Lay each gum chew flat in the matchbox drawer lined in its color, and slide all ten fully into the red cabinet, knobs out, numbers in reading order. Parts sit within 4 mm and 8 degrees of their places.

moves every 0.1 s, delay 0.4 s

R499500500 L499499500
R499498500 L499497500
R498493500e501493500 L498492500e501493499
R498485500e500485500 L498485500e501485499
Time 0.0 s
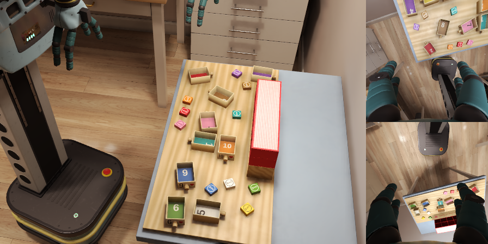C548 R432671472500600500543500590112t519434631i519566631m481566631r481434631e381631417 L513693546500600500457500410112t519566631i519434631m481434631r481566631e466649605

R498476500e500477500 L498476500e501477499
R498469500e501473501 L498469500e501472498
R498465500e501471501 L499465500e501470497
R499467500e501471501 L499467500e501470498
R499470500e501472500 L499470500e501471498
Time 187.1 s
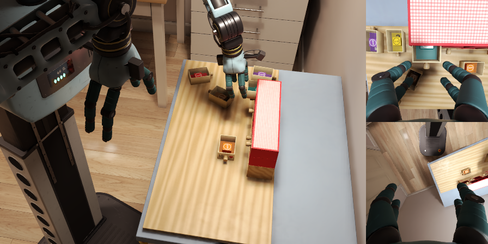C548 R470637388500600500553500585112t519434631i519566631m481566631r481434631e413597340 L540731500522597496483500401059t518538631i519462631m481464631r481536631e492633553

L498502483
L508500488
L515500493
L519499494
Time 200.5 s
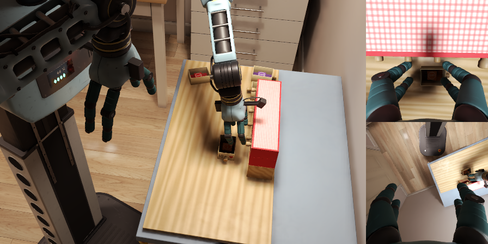C548 R470637388500600500553500585112t519434631i519566631m481566631r481434631e413597340 L537742464521598497484500401057t518537631i519463631m481463631r481537631e512653532

L467502523499450504500
L469502525499448504500
L471502527498448504500
L473502530498448503500
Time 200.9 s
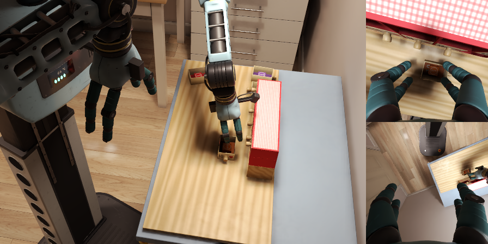C548 R470637388500600500553500585112t519434631i519566631m481566631r481434631e413597340 L532743467520598502511500401059t518538631i519462631m481462631r481537631e511653533

L475502533497448503500
L477502535497448502500
L480502537497447502500
L482502539497448502500
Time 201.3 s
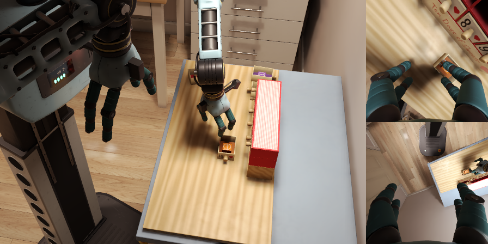C548 R470637388500600500553500585112t519434631i519566631m481566631r481434631e413597340 L521744476511599510569500427059t518538631i519462631m481462631r481538631e507652538

L485502542496448501500
L488501545496448500500
L492501548496448500500
L495501551497448499500e474470518
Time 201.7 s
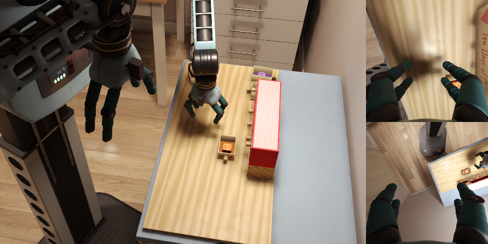C548 R470637388500600500553500585112t519434631i519566631m481566631r481434631e413597340 L513745488503599510597500478059t518538631i519462631m481462631r481538631e502646545

L499502553497448499500
L503502554497448498500
L507502555497448497500
L511501555498448497500
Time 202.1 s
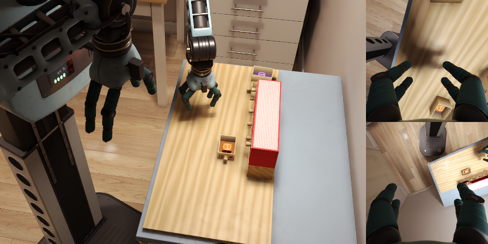C548 R470637388500600500553500585112t519434631i519566631m481566631r481434631e413597340 L510745500498600506596500528059t518538631i519462631m481462631r481538631e496638550

L515501554499448496500
L517501553499448496500
L519501550500451496500
L518501544500456496500
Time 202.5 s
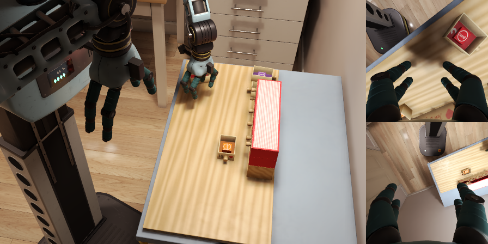C548 R470637388500600500553500585112t519434631i519566631m481566631r481434631e413597340 L510746517498600501564501577059t518538631i519462631m481462631r481538631e488629555

L514500532500467497500
L509500520500479498500
L504500510501489499500
hold
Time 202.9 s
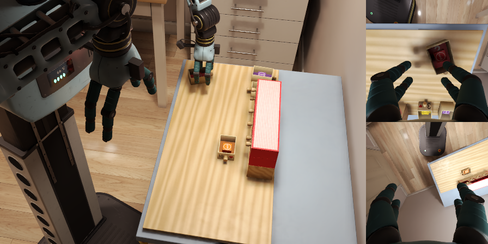C548 R470637388500600500553500585112t519434631i519566631m481566631r481434631e413597340 L516747534502600499511501599059t518538631i519462631m481462631r481538631e484625556

hold
L499499500
hold
hold
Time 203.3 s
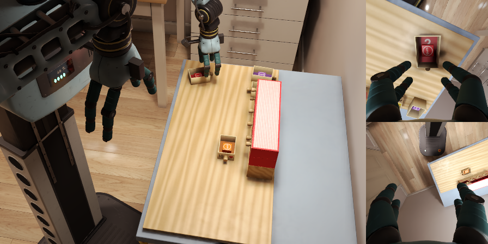C548 R470637388500600500553500585112t519434631i519566631m481566631r481434631e413597339 L520747543504600500480501598059t518538631i519462631m481462631r481538631e483625556

L499504500
L499509500
L499514499
L499516499
L499514499
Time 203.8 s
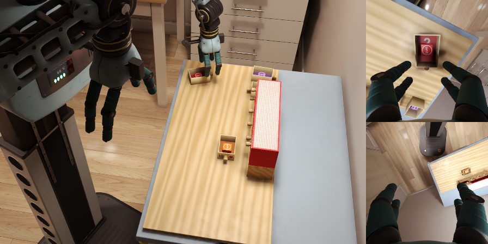C548 R470637388500600500553500585112t519434631i519566631m481566631r481434631e413597339 L520747543504600501479500598059t518538631i519462631m481462631r481538631e483625556

L498511500t500495500i500505500m500505500r500495500
L499506500
Lt500495500i500505500m500505500r500495500
Lt500495500i500505500m500505500r500495500
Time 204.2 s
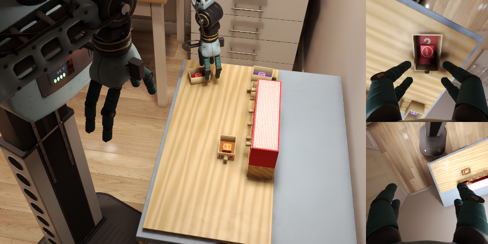C548 R470637388500600500553500585112t519434631i519566631m481566631r481434631e413597339 L520752543504600501479500598059t518538631i519462631m481462631r481538631e486628556

Lt500495500i500505500m500505500r500495500
Lt500499500i500501500m500501500r500499500
Lt500497499i500506499m500505499r500495499
Lt500495498i500509498m500507498r500493498
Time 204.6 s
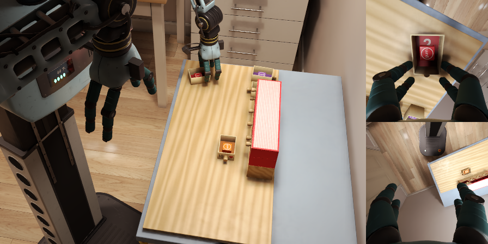C548 R470637388500600500553500585112t519434631i519566631m481566631r481434631e413597339 L520754543504600501479500598050t518533631i519466631m481467631r481533631e487630555

L499498500t500495499
L499493500t500493499i500510498m500506499r500494499
L498487500i500510499e490493504
L498478499e483488506
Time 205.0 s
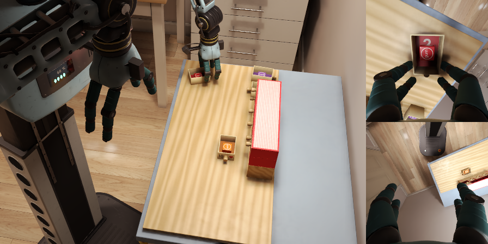C548 R470637388500600500553500585112t519434631i519566631m481566631r481434631e413597339 L520754543504600501479500598047t518531631i519468631m481471631r481529631e487630555

L499471499499502500500e480484506
L500471495499506500500
L501475490500513500500
L504483483500522500500
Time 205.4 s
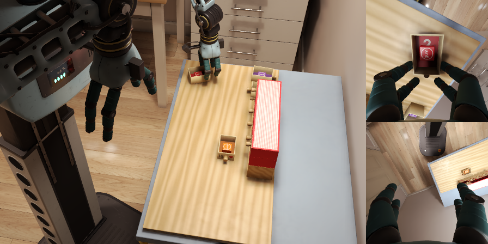C548 R470637388500600500553500585112t519434631i519566631m481566631r481434631e413597339 L520751544504600501479500598045t518530631i519469631m481478630r481522629e485628556

L505489478500531500500
L505493474500536500500
L505494472500539500500
L504494471500540501500
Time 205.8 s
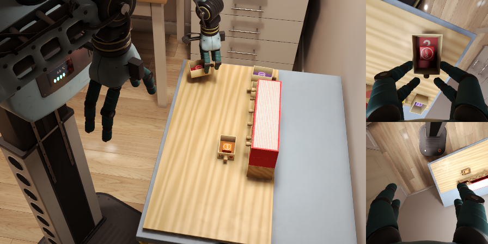C548 R470637388500600500553500585112t519434631i519566631m481566631r481434631e413597339 L520743542505600500487500599045t518530631i519468631m481478630r481522629e481624557

L503494471500540501500
L502495470500541501500
L502495471500541500500
L501495470500542500500
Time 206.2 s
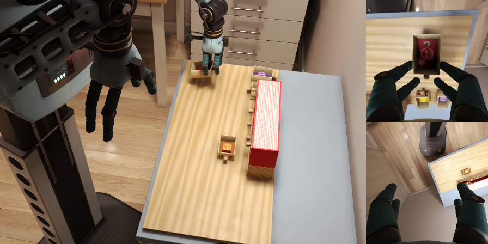C548 R470637388500600500553500585112t519434631i519566631m481566631r481434631e413597340 L523741534504600499527500596045t518530631i519468631m481478630r481522629e482623557

L500494471500542500500
L500493471500544500500
L499493470500545500500
L499493471500547500500e507511498
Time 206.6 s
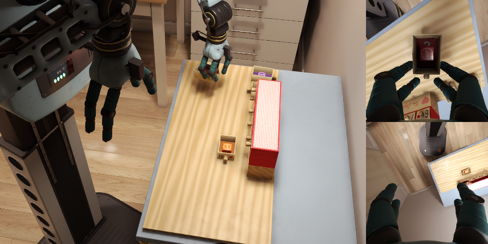C548 R470637388500600500553500585112t519434631i519566631m481566631r481434631e413597340 L524739523502600498571500570045t518530631i519468631m481478630r481522629e485625555

L499494470500548500500
L500493471500550500500
L500493472500550500500
L500493473500551499500
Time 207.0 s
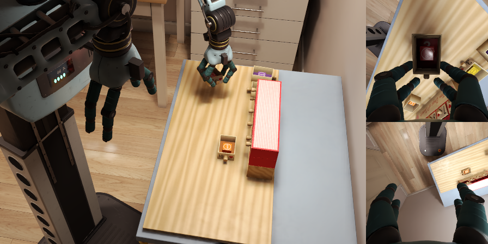C548 R470637388500600500553500585112t519434631i519566631m481566631r481434631e413597340 L524738515500600497594501533045t518530631i519468631m481478630r481522629e487627555

L501493474500551499500
L502493476501551499500
L504493477501551499500
L505493478501551499500
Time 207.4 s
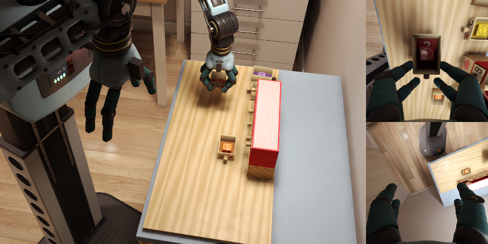C548 R470637388500600500553500585112t519434631i519566631m481566631r481434631e413597340 L525735504498600498596501471045t518530631i519468631m481478630r481522629e491631553

L506493479500551499500
L508493480500551499500
L510493481500550499500
L511493483500547499500
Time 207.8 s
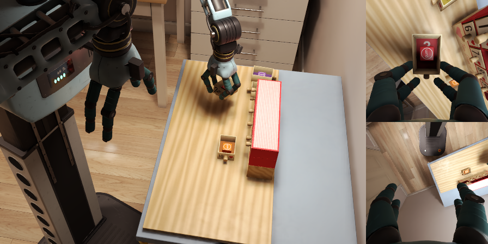C548 R470637388500600500553500585112t519434631i519566631m481566631r481434631e413597340 L526734498499600500570501429045t518530631i519468631m481478630r481522629e494634552

L511493485500543499500
L508495489500532499500
L505496493500521499500
L502498496
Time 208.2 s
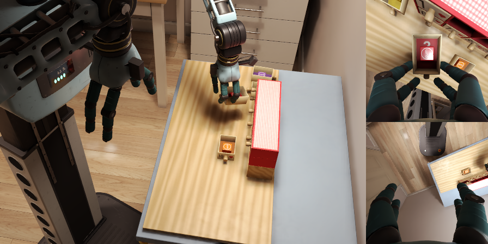C548 R470637388500600500553500585112t519434631i519566631m481566631r481434631e413597340 L529732491499600500520501402045t518530631i519468631m481478630r481522629e498637549

hold
L499499499500501500500
hold
hold
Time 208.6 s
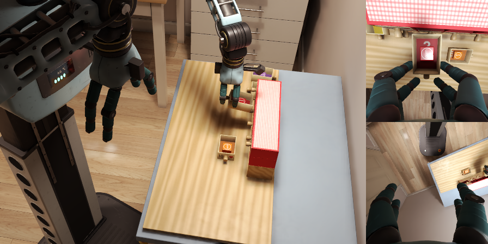C548 R470637388500600500553500585112t519434631i519566631m481566631r481434631e413597340 L532730488500600501485501401045t518530631i519468631m481478630r481522629e500640548

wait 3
L498499500
hold
hold
L498499500500500498500
L497499500500500496500
L496500500499500493500
L495500500499500492500
L495500500498500491500
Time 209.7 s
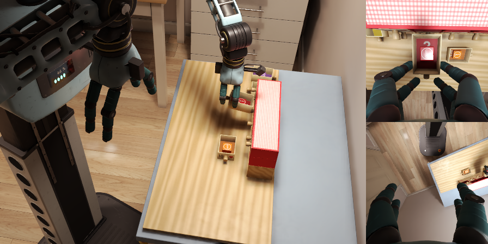C548 R470637388500600500553500585112t519434631i519566631m481566631r481434631e413597340 L532730488500600501483501401045t518530631i519468631m481478630r481522629e500640547

L495500500498500491500
L495500500498501492500
L495500500499501492500
L495500500499501494500
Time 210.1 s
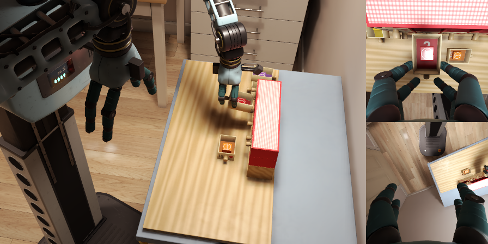C548 R470637388500600500553500585112t519434631i519566631m481566631r481434631e413597340 L532730488506600500483501401045t518530631i519468631m481478630r481522629e499639548

L496500500499500495500t500495500i500510498
hold
hold
L498499500500500499500
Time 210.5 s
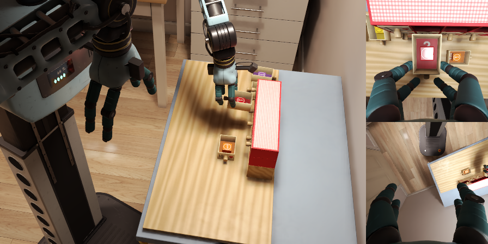C548 R470637388500600500553500585112t519434631i519566631m481566631r481434631e413597340 L531730488515599498483501401045t518530631i519468631m481478630r481522629e497637550

Lt500495499i500509498m500499500r500501500
Li500508498
Li500507499m500498501r500502501
L502500500499500499500i500508498m500499500
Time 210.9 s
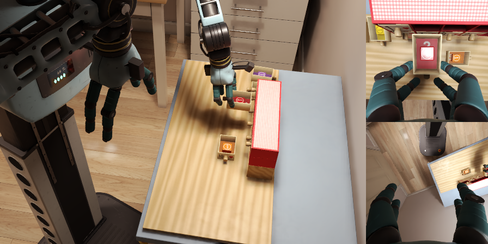C548 R470637388500600500553500585112t519434631i519566631m481566631r481434631e413597340 L530731488519598497483501401045t518530631i519469631m481478630r481522629e497636550

L507500499498500498500t500494499i500510498m500501500r500499500
L511500499498500498500
L513500498498500498500
L514499497
